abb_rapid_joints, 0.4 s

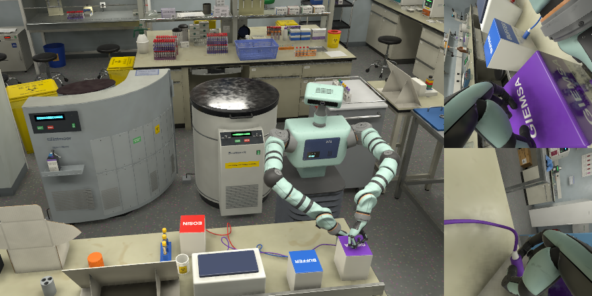R joints 84 38 -99 82 93 -18 -37, 556 -9 37, 50 4 -87, -8 100 0, 4, tips 18 26 90, 17 48 90, 5 38 53. L joints 99 24 -94 58 101 -51 -2, 644 -1 152, 32 32 -89, -42 89 17, 19, tips 14 -17 90, 14 -61 91, 5 -37 62. Torso joints 285. Base. Camera 1904 -751 1427, -86 11 -50, 13 99 -1
T_ROB_R: MoveAbsJ [84.2,37.5,-98.8,82.0,92.8,-17.6,-37.2], vmax, fine, tool0;
T_ROB_R: g_MoveTo 4.2;
T_ROB_R: Set_thumb [17.6,26.4,89.9];
T_ROB_R: Set_index [16.7,48.4,90.4];
T_ROB_R: Set_middle [5.4,38.1,52.5];
T_ROB_L: MoveAbsJ [98.5,24.3,-93.6,57.6,101.0,-51.3,-1.6], vmax, fine, tool0;
T_ROB_L: g_MoveTo 19.1;
T_ROB_L: Set_thumb [13.5,-17.1,90.4];
T_ROB_L: Set_index [13.8,-60.8,91.0];
T_ROB_L: Set_middle [5.3,-36.8,62.1];
Set_torso [285.0];
Set_base [0.0,0.0,0.0];

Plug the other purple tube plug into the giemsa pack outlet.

T_ROB_R: MoveAbsJ [78.5,36.5,-89.7,75.7,110.8,-25.5,-60.7], vmax, fine, tool0;
T_ROB_R: g_MoveTo 0.0;
T_ROB_R: Set_thumb [18.6,47.5,77.5];
T_ROB_R: Set_index [20.1,28.8,76.4];
T_ROB_R: Set_middle [5.4,38.0,52.6];
T_ROB_L: MoveAbsJ [97.4,22.6,-93.6,55.0,101.8,-51.9,-3.7], vmax, fine, tool0;
T_ROB_L: g_MoveTo 23.2;
T_ROB_L: Set_thumb [13.9,-16.8,90.7];
T_ROB_L: Set_index [12.7,-68.2,95.0];
T_ROB_L: Set_middle [5.8,-36.8,62.3];
Set_torso [285.8];
Set_base [-0.1,0.0,0.0];
